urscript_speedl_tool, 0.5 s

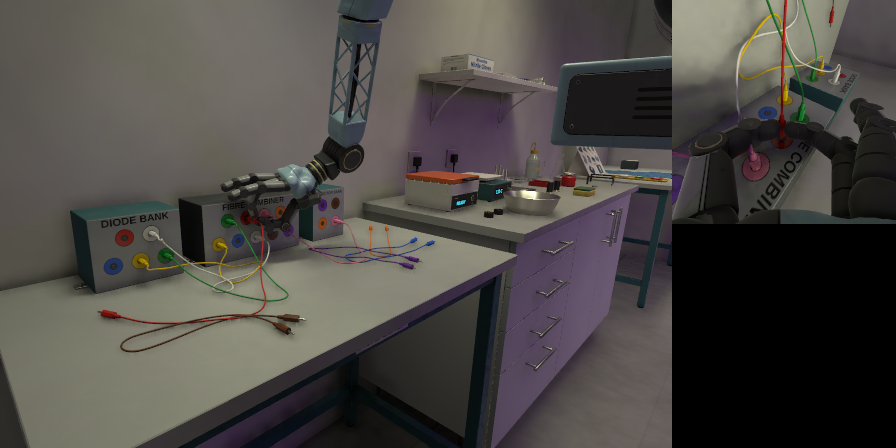R -194 222 955, -77 57 -29, -43 -80 -42, 4, tips 0 -17 160, 30 95 176, 0 10 161, -30 95 176. Camera 330, 0 24 97, 100 -2 0

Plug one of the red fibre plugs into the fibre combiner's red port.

speedl(in_tool([0.000, 0.001, 0.000, 0.02, 0.05, 0.05]), a=5)
rq_move(255)
set_thumb([0.000, 0.002, -0.001])
set_index([0.000, 0.000, 0.000])
set_middle([0.000, -0.001, 0.003])
set_ring([0.000, 0.000, 0.000])
